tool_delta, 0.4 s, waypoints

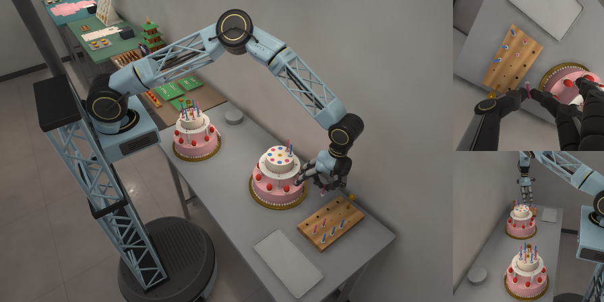R 304 876 697, -7 100 3, -91 -7 42, 2, tips 0 -13 175, 30 98 174, 0 12 177, -30 98 175. Camera 1075, -5 69 72, 100 8 0

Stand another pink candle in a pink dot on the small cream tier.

R465587443499500500498t500508497i500496502m500488495r500497501
